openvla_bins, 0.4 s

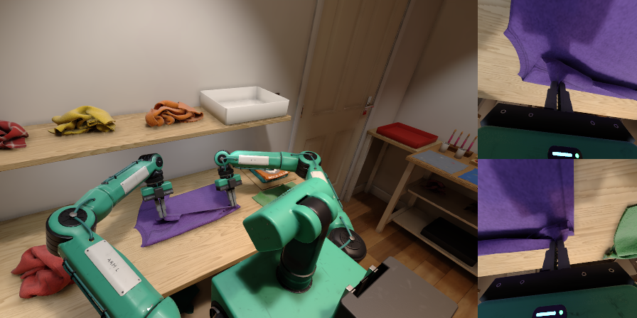R -26 198 1071, 22 97 9, 84 -23 49, 3. L -303 218 947, 17 97 15, 85 -22 48, 3. Base. Camera 757, 7 -86 -51

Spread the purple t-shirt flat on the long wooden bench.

128 128 128 128 128 128 1 128 126 128 128 128 128 0 128 128 128
